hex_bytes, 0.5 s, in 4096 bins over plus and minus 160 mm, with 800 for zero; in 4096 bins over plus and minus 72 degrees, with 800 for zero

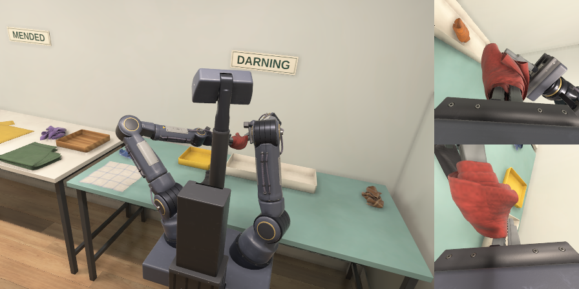R 183 528 1323, -43 66 61, -13 -72 68, 4. L 146 526 1271, 89 21 40, 31 -93 -20, 7. Base. Camera 861, 3 40 92, 100 -8 0

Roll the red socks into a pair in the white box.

8077C884A9798027FEF3A8027FF7FD800800800ECD800800800
